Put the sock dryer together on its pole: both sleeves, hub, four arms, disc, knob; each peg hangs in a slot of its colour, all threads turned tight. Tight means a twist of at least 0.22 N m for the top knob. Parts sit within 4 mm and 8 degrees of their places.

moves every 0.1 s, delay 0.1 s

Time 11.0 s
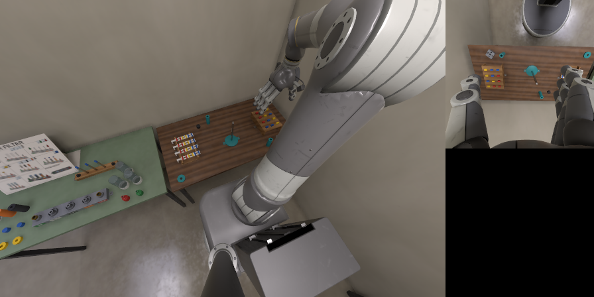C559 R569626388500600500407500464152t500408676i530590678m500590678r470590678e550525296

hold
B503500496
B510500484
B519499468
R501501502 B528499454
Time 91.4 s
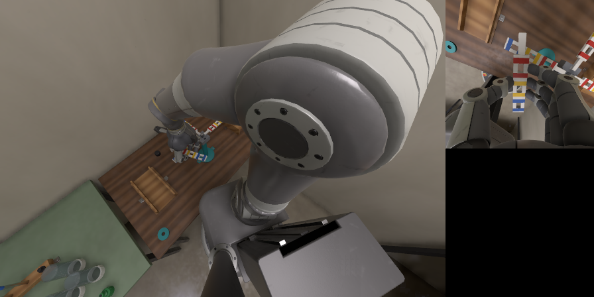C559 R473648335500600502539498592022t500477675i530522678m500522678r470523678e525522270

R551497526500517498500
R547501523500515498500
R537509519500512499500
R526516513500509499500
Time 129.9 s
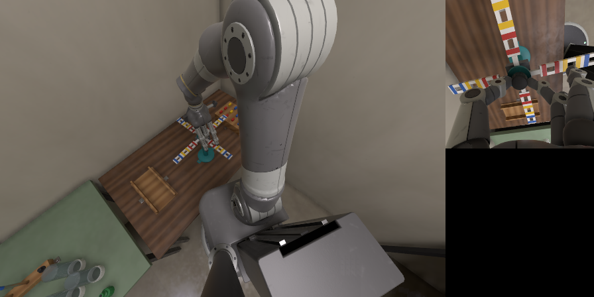C559 R479655366500600500555500417030t500472675i530599675m500525678r470599675e521525300

Rt500499500m500500501
Rt500498500m500502500
Rt500497500m500503500
Rt500496500m500503500
Rt500495500i500508495m500505500r500508495
Rt500497500i500514491r500514491
Ri500519487r500519487
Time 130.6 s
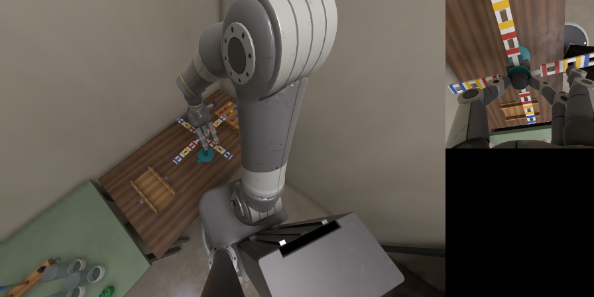C559 R479655366500600500555500417039t500467676i530602673m500530678r470602673e521525300

Ri500515489r500515489
Ri500512491r500512490
R500500500500487500500i500508494r500508494
R500500500500467500500i500505496r500505496e505500502
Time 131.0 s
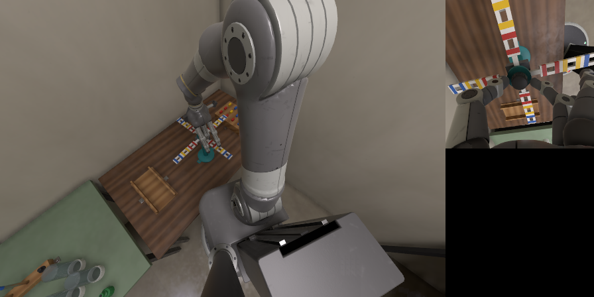C559 R479655366500600500558500418042t500466676i530621660m500532678r470620660e521525300

R501500500500454500500
R501499500500451500500
R500499500500451500500i500502498r500503497
R500500500500451500500
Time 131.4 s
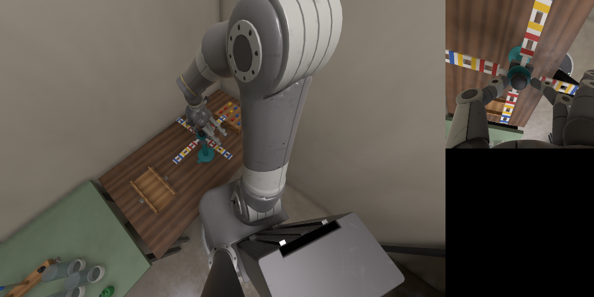C559 R479655365500600500596500473042t500466676i530623659m500532678r470621660e523525301

R500500500500451500500
R500500501499452500500
R500500500499452500500
R500500501500451500500
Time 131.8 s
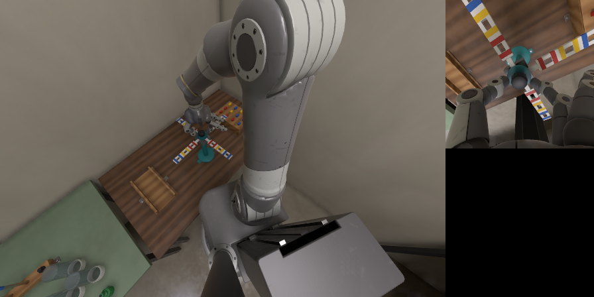C559 R479655366500600500589500547042t500466676i530623659m500532678r470622659e524525302

R500499500500451500500
R500500500500451500500
R500500500500451500500e506501504
R500500500500452500500
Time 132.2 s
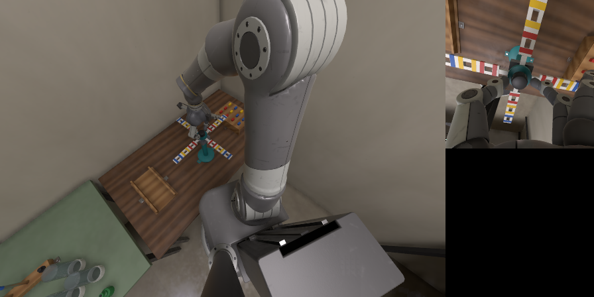C559 R479655366500600500532500595042t500466676i530623659m500532678r470622659e526525303

R500500500500452500500
R499500500499451500500
R500500500499451500500
R500500500500452500500
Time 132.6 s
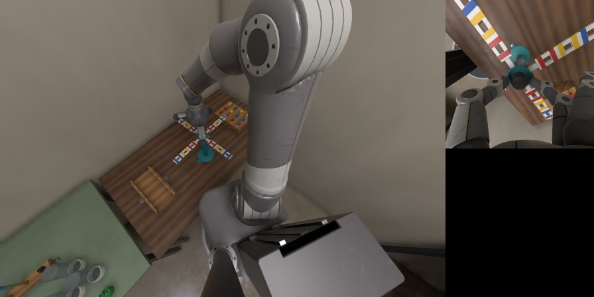C559 R479655366500600500458500591042t500466676i530623659m500532678r470622659e528526304

R500500500500452500500
R500500500500450500500
R500500500500449500500
R500499500500450500500e508501505
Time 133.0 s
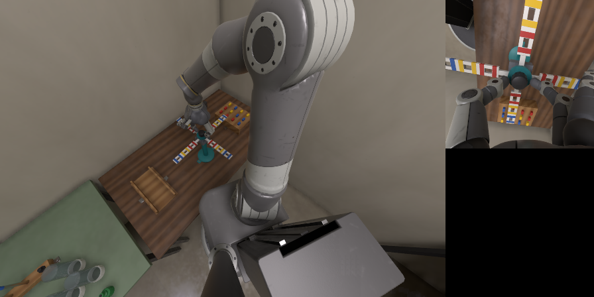C559 R479655366500600500407500537042t500466676i530623659m500532678r470622659e529526305

R500499500500450500500
R501500500500449500500
R501501499500449500500
R500500499500449500500
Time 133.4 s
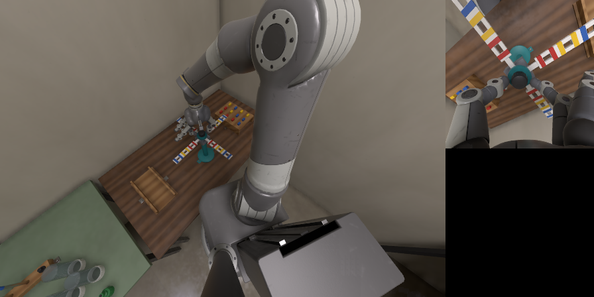C559 R479655366500600500408500460042t500466676i530623659m500532678r470622659e533526307

R500500500500449500500
R500500500500449500500
R501500500500448500500e513504509
R501500500500447500500
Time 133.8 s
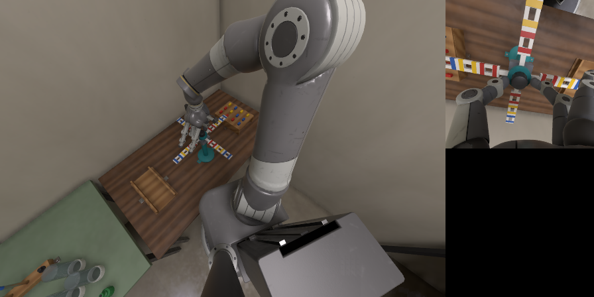C559 R479655365500600500464500407042t500466676i530623659m500532678r470622659e537528310

R501500500500447500500
R500500500500454500500
R500500500500474500500
hold
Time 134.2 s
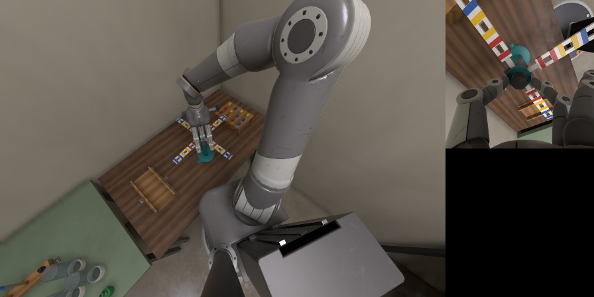C559 R479655365500600500536500407042t500466676i530623659m500532678r470622659e542529314

hold
Rt500501500i500502498m500498500r500503497
R500500500t500504500m500495500
hold
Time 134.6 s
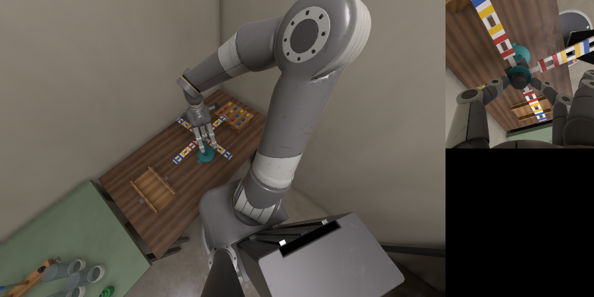C559 R479655365500600500537500407041t500467676i530623659m500531678r470622660e542529314

Rt500504500m500495500r500503497
Rt500504500m500495500
Rt500504500m500495500
Rt500500501m500499500
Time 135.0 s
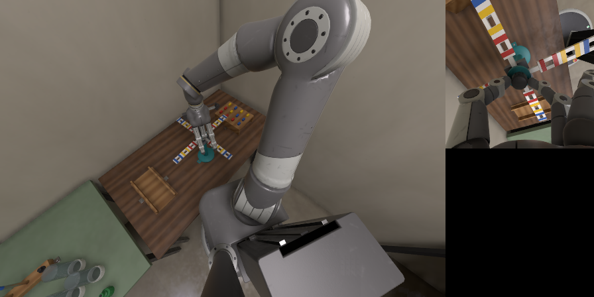C559 R479655365500600500537500407031t500471676i530622659m500525678r470621660e542529314

Rt500505499i500501499m500491497r500502498
Rt500510497i500497502m500484494r500498501
Rt500513495i500493506m500480492r500494504
Ri500492506m500481493r500493505
R500500500500516500500t500513496i500494505m500480493r500495503
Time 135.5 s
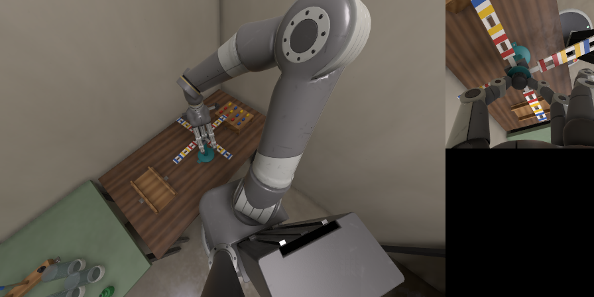C559 R479655365500600500537500407028t500472675i530614666m500524677r470611668e542529314

R500499500500539500500i500495504r500498501
R499499499500550500500i500494504r500501499
R499499500500552500500i500496503r500503498
R500499500500552500500
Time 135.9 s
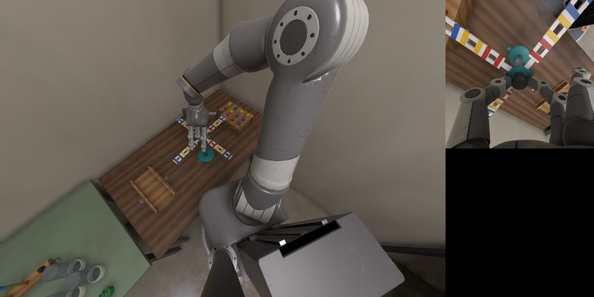C559 R479655365500600500470500405028t500473675i530606672m500524678r470604673e537527310

R499500500500551500500
R499499500500551500500
R500499500500551500500
R500500501500551500500
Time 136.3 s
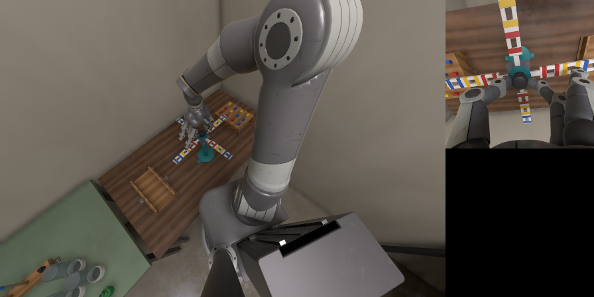C559 R479655365500600500411500454028t500472675i530607671m500524678r470605672e532526307

R500499501500551500500
R500499501500551500500
R500500501500551500500
R500499501500550501500
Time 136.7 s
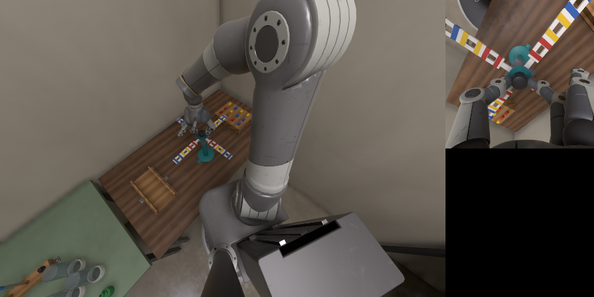C559 R479655366500600500405500531028t500472675i530607671m500524678r470605672e529526306

R500499500500548501500
R500500500500549500500e499500499
R501500501500549500500
R501499501500549500500
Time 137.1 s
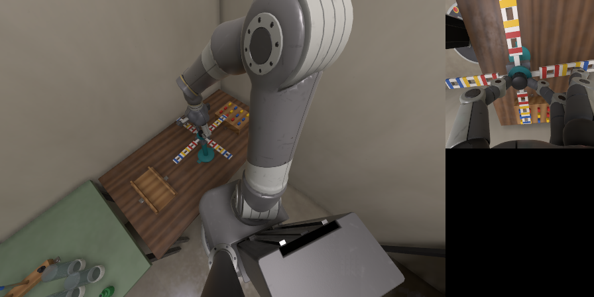C559 R479655366500600500452500588028t500472675i530607671m500524678r470605672e528526304

R500499500500549500500
R501500500500549500500
R501500500501549500500
R501499500501549500500
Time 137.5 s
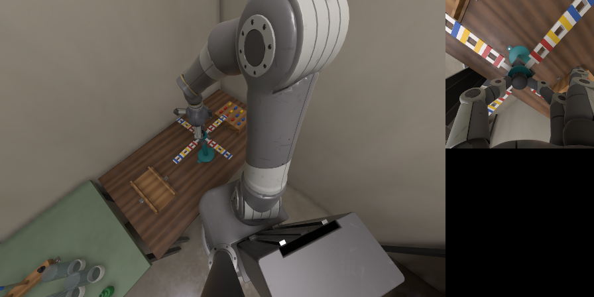C559 R479655366500600500526500597028t500472675i530607671m500524678r470605672e526525303

R501499500500549500500
R501500500500548500500
R500500500500548500500
R500499499500549500500
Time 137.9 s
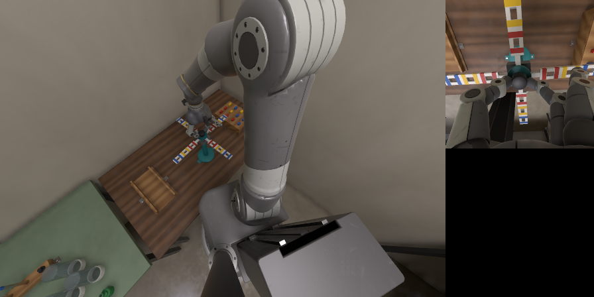C559 R479655366500600500585500553028t500472675i530607671m500524678r470605672e524525302

R501499499500550500500
R500500499500549500500
R500500499500548500500
R500499499500549500500
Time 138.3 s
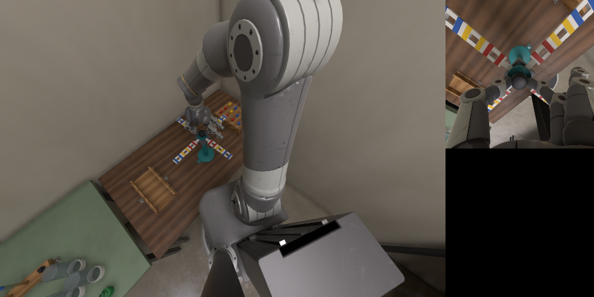C559 R479655366499600500598501480028t500472675i530607671m500524678r470605672e523525301

R500499499500549499500
R500500499500549499500
R500500500500544500500
R500499500500526500500
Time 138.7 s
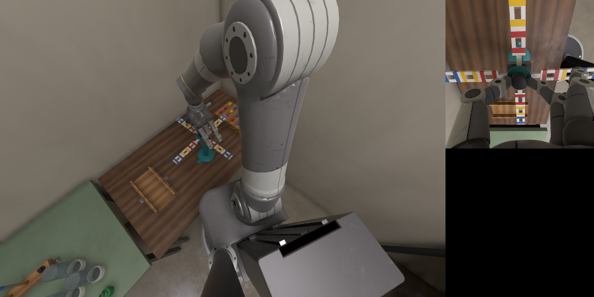C559 R479655365500600500560500420028t500472675i530607671m500524678r470605672e522525300

hold
hold
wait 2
R500499500500500500500
hold
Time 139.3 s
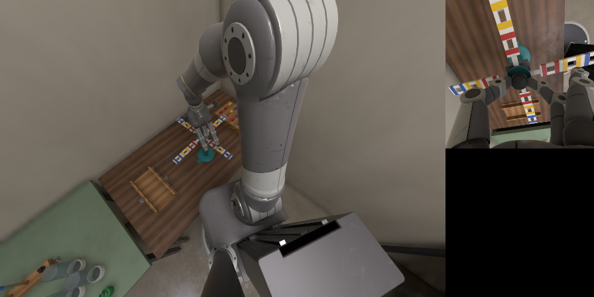C559 R479655365500600500554500416028t500472675i530607671m500524678r470605672e521525300

hold
Rt500509497m500486495r500502499
Rt500503499m500496499r500501500
Rt500499500m500501500
Rt500498500m500502500
R500499499t500496500m500503500
Rt500495500i500501499m500505500r500502499
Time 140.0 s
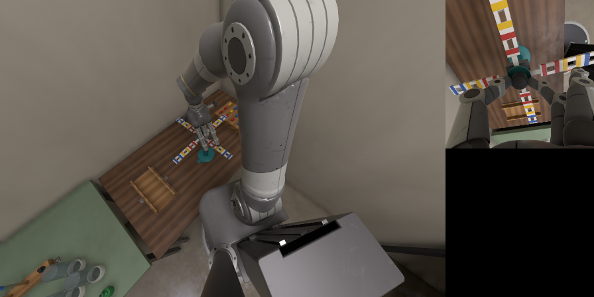C559 R479655365500600500554500416033t500470676i530607671m500527678r470605672e521525300

Rt500495500i500508494m500505500r500509494
Rt500497500i500507495r500510493
Ri500515489r500515489
Ri500511491r500510492
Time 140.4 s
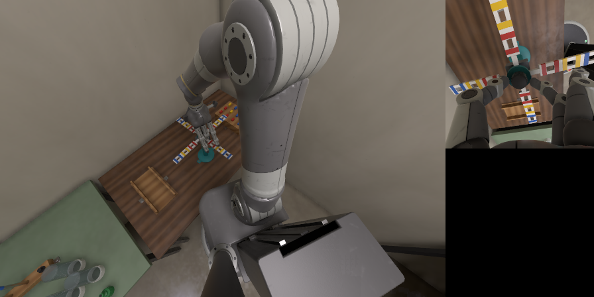C559 R479655365500600500554500416042t500466676i530611668m500531678r470614666e521525300

R500500500500495500500i500508494r500509493
R500500500500477500500i500507494r500508493
R500500501500460500500i500506494r500505496e505500504
R500500501500452500500r500503497
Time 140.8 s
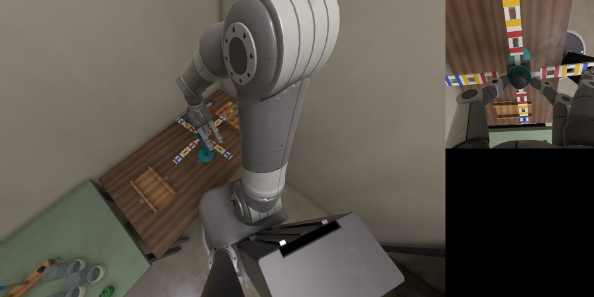C559 R479655365500600500578500438042t500466676i530622660m500532678r470623658e522525301

R501500501500451500500i500504496
R500500500500451500500i500503497r500502498
R500500500500451500500i500503497r500504496
R500500500500451500500i500503497
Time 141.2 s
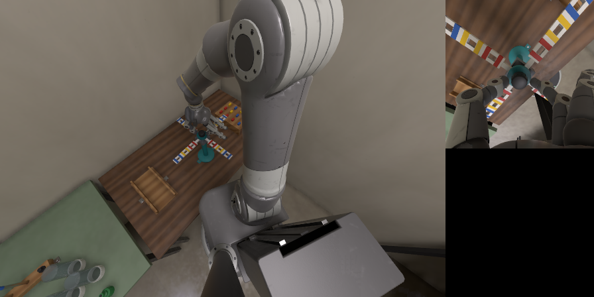C559 R479655366500600500600500509042t500466676i530620661m500532678r470622660e524525302

R500499500500452500500i500503497
R500499500500452500500i500506495
R500500500500451500500r500503497
R500500500500451500500i500504497
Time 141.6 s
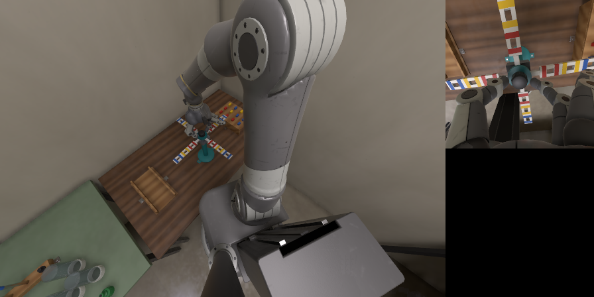C559 R479655366500600500566500575042t500466676i530622660m500532678r470622660e525525302

R500500500500451500500i500503497
R500500500500451500500
R500500500499451500500
R500500500499452500500e506501505
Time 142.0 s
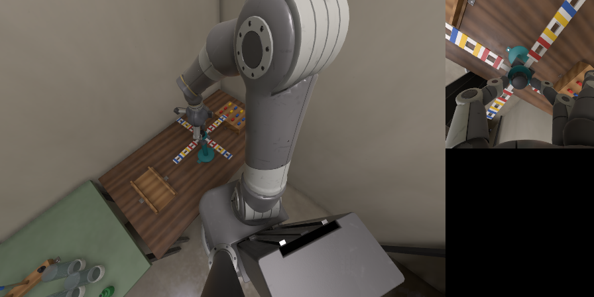C559 R479655366500600500496500600042t500466676i530624657m500532678r470621660e526525303

R500500500500452500500
R500500500500451500500r500503497
R500500500500451500500
R500500500500451500500
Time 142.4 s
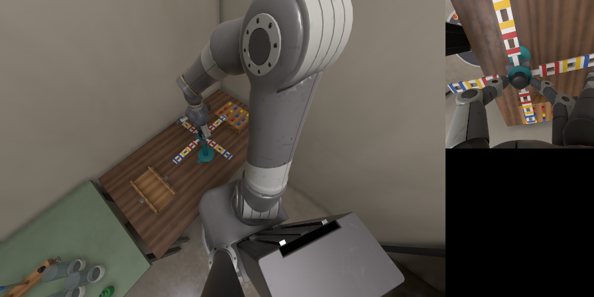C559 R479655366500600500429500570042t500466676i530625657m500532678r470621661e528525304

R500500500500451500500r500503497
R500500500500451500500e507501505
R500500500500450500500
R501500500500450500500r500503497
